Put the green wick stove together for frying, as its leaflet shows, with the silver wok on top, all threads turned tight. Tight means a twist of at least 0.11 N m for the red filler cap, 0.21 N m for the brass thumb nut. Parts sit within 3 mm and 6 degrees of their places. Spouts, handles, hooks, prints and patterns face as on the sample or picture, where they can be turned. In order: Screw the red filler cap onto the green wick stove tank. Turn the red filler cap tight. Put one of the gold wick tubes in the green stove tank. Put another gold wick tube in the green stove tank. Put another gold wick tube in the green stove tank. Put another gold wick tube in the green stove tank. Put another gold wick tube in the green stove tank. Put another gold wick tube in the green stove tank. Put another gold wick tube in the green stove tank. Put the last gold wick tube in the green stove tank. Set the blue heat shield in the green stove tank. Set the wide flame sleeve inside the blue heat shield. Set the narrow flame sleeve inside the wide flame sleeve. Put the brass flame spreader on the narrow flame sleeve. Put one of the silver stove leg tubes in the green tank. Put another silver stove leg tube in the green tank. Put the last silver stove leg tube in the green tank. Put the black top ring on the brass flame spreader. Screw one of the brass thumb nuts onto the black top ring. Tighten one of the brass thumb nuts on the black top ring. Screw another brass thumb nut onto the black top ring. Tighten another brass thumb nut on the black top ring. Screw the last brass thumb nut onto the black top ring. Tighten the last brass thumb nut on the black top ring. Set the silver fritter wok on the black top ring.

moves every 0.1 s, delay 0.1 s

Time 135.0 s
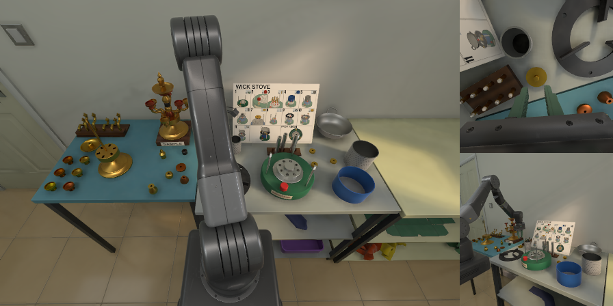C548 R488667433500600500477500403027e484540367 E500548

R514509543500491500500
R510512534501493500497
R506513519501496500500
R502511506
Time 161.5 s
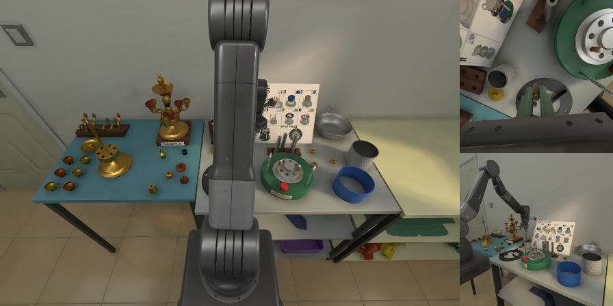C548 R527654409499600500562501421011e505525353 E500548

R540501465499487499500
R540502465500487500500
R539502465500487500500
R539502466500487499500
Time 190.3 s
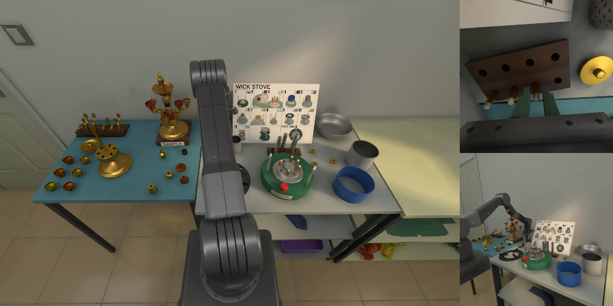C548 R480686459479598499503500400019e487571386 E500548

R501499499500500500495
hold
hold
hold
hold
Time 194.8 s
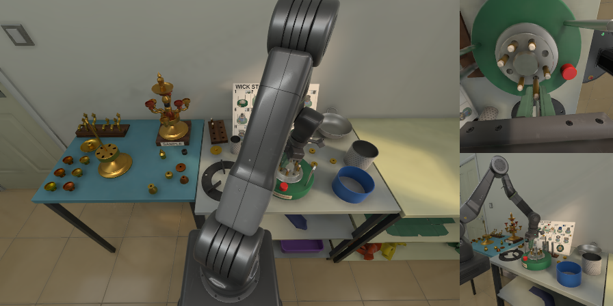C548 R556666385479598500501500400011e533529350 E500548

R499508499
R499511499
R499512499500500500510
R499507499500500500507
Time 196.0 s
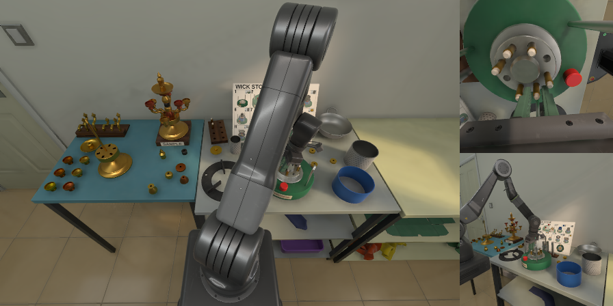C548 R556669385479598500501500400018e534531353 E500548

R477479523500506500500
R468489534500509500500
R463498539500510500500
R461503541500510500500
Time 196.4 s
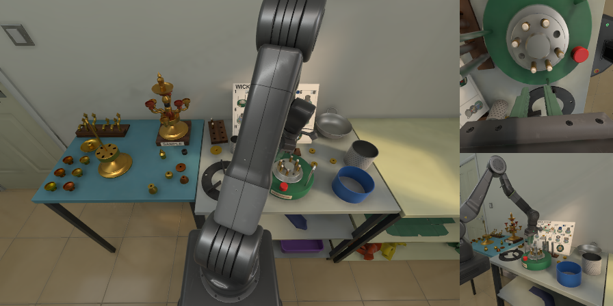C548 R547660394479598501493500400025e526527351 E500548

R461503541501511500500
R461503541501511500500
R461504540501511500500
R462504541501511500500
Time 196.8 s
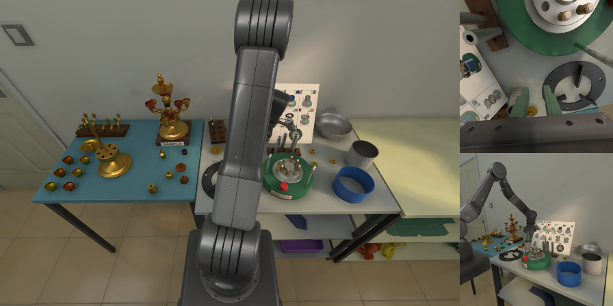C548 R530662413480598504477500403025e516531359 E500548

R462503541500511500500
R462503540500511500500
R462504540501511501500
R462504541501511501500
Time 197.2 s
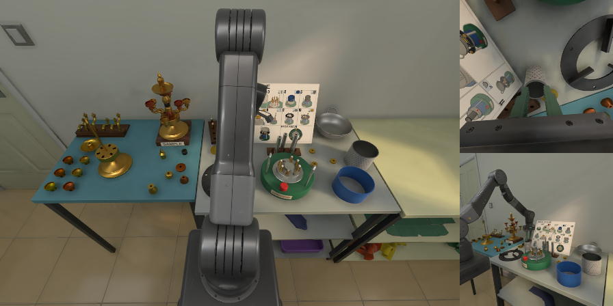C548 R514664431481598507461499408025e506537367 E500548

R462503541501510500500
R462503540501510500500
R462504540501511500500
R462504541501511500500
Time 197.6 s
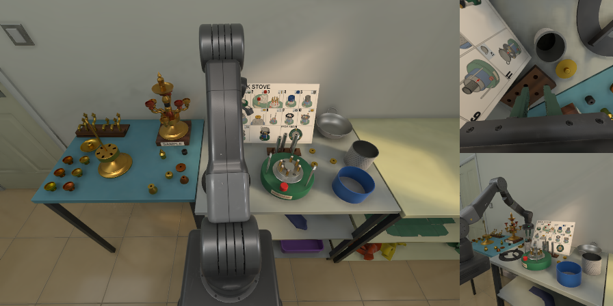C548 R497666449483598511447500415025e496546374 E500548

R464505539500510500500
R469508534500509500500
R476511527501507500500
R486512515501504501500
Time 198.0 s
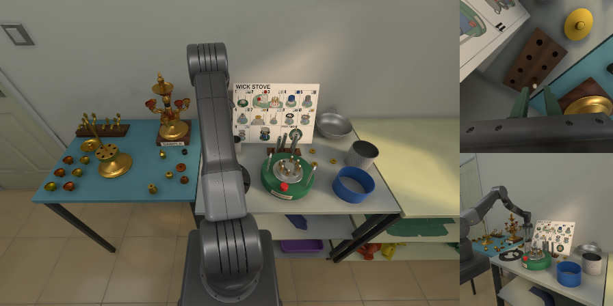C548 R482669466485598513434500425025e487559381 E500548

R495511504
R500506500
R500502499501500500500
hold
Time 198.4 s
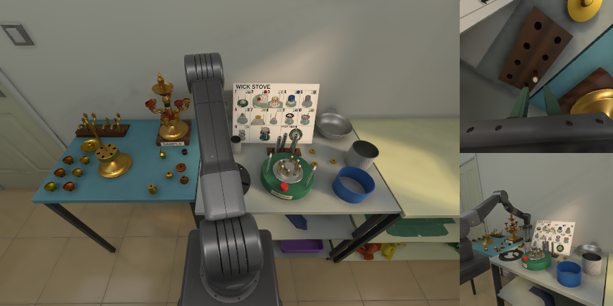C548 R478674470485598514432500427025e484565384 E500548

hold
hold
R501499499
R502499499
R502499499
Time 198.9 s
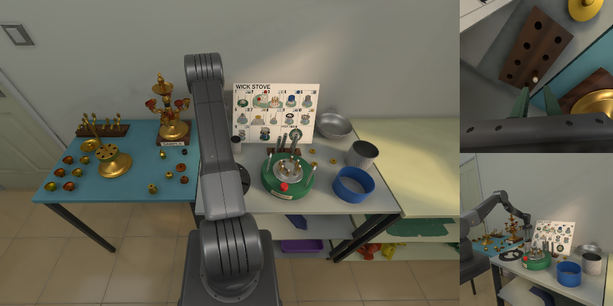C548 R478674470485598514432500427025e484565384 E500548

R502499499
hold
hold
R500499499
R500504499
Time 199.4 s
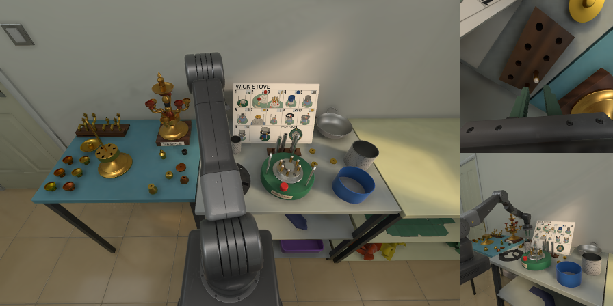C548 R478674470485598514432500427025e485565384 E500548

R500512499
R500519499
R500522499
R500521499
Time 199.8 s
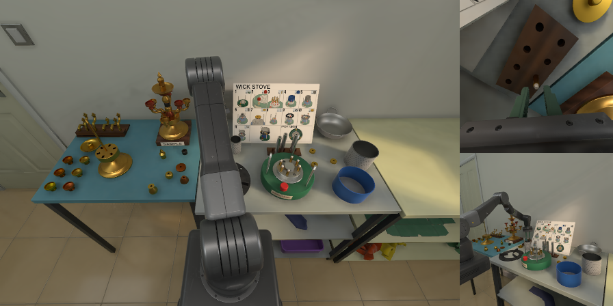C548 R478680470485598514432500427025e484568385 E500548

R500515499
R500508499
hold
hold
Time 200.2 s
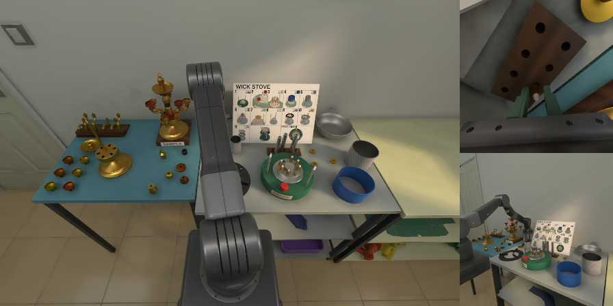C548 R478686470485598514432500427025e484573387 E500548

R501499499500500500494
hold
R500499499500500500494
hold
R500499499500500500494
hold
R501499499500500500494
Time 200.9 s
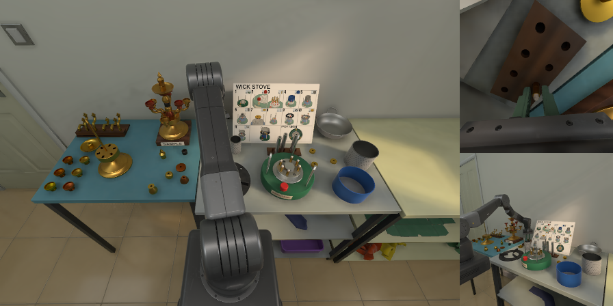C548 R478686470485598514432500427019e484573387 E500548

hold
R500499499500500500495
R500499499500500500496
R500499499500500500496
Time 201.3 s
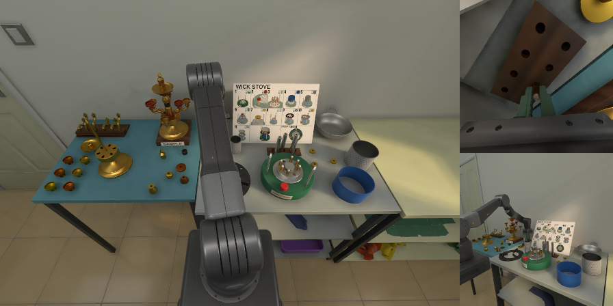C548 R478686470485598514432500427011e484573387 E500548

hold
R501498499
R501489499
R502478497
R511470489
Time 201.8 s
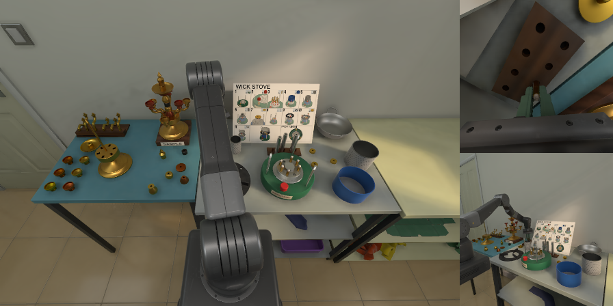C548 R478683470485598514432500427011e484572386 E500548

R523469480
R533474472
R538480467
R540483465
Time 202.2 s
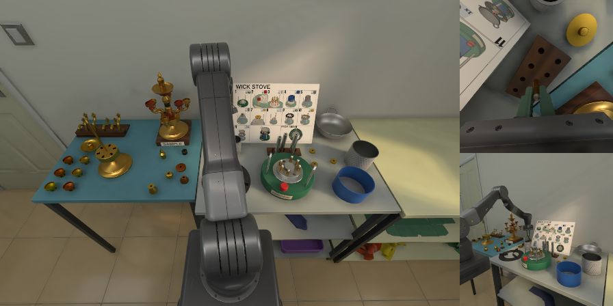C548 R489671461485598514432500427011e489558381 E500548

R540484464500501500500
R540485464
R540485464
R541487465
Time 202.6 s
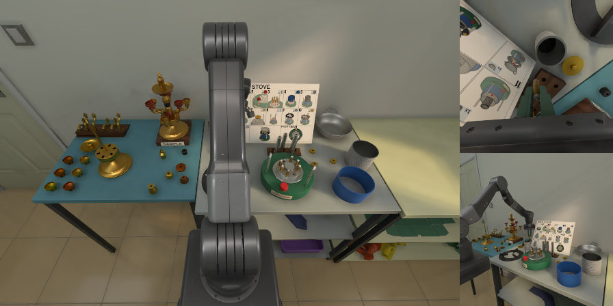C548 R507665445485598515431500428011e499544372 E500548

R541488464
R540489464
R540490464
R541492464
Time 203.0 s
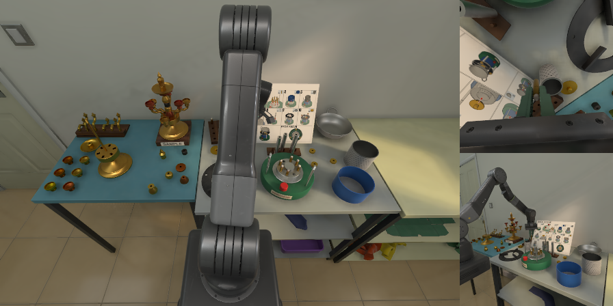C548 R524660430485598515431500428011e509534364 E500548

R541494463
R541495463
R541495463
R541495463
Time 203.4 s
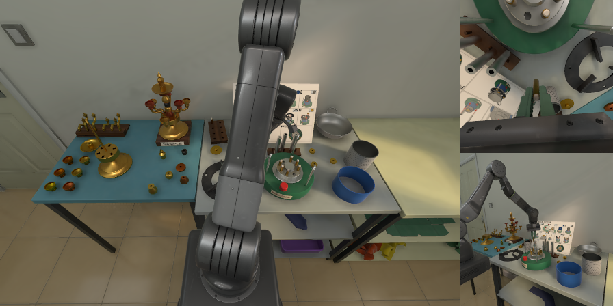C548 R542657414485598515431500428011e519529355 E500548

R539496465
R534501469
R527505475
R515509486
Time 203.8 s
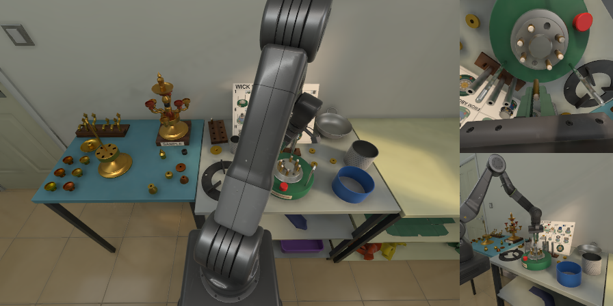C548 R558657400485598515431500428011e529526349 E500548

R505510495
R500507498
hold
R499499499500501500500
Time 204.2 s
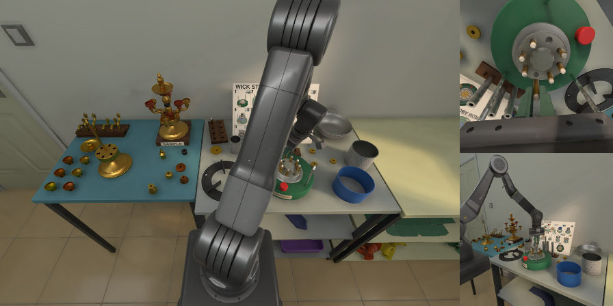C548 R561661398485598514431500428011e532528349 E500548

hold
hold
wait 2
R498499499
hold
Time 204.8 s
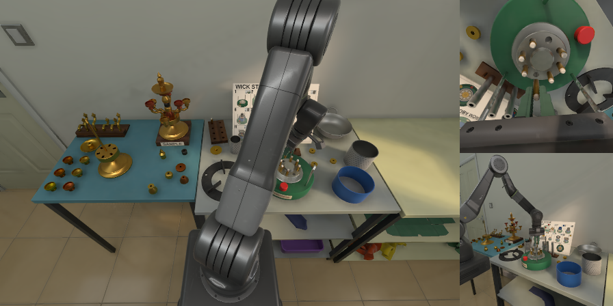C548 R561661398485598514430500428011e532528349 E500548

R498499499
hold
hold
hold
R499507499
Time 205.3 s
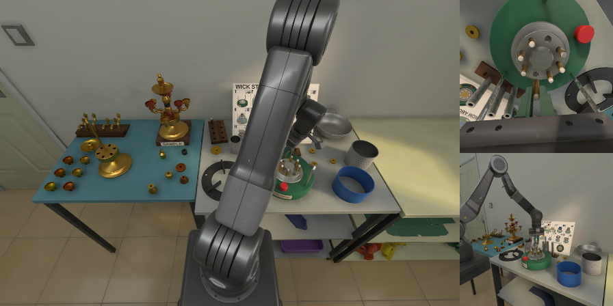C548 R561661398485598514430500428011e532528349 E500548

R499515499
R500515499
R500510499
R499507499
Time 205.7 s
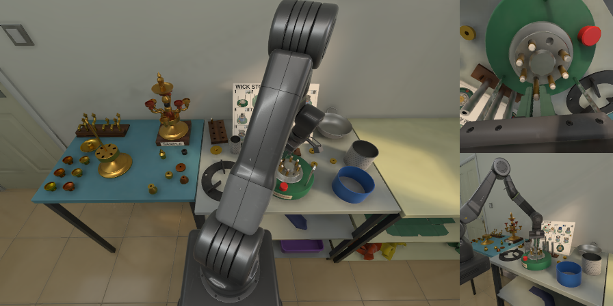C548 R561666398485598514430500428011e534531352 E500548

R499508499
R499510499
R499512499500500500510
R499507499500500500507
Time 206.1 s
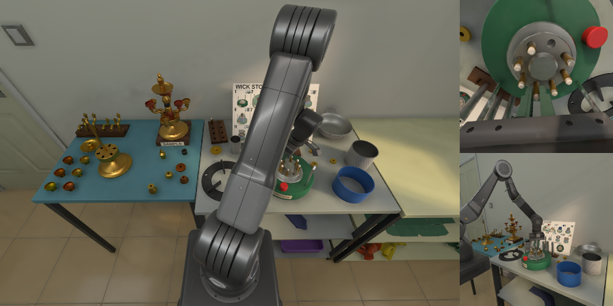C548 R561671398485598514430500428011e535533355 E500548

hold
hold
R499497499
R499485499
